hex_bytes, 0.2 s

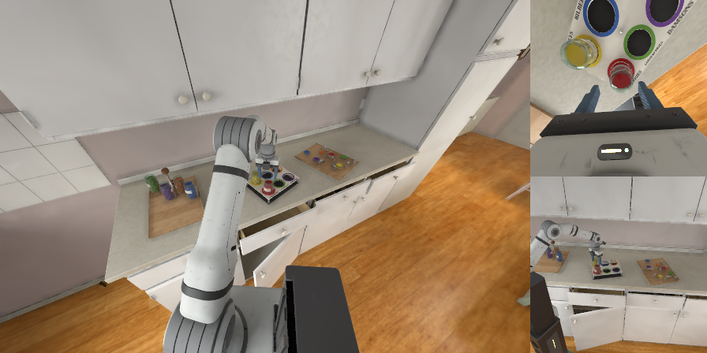R 12 597 690, 0 100 0, 98 0 -19, 70. Base. Head -87 41. Camera 742, 0 66 76, 100 0 0

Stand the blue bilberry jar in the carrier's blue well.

7B36736FC80B8376A25CC800800800800800
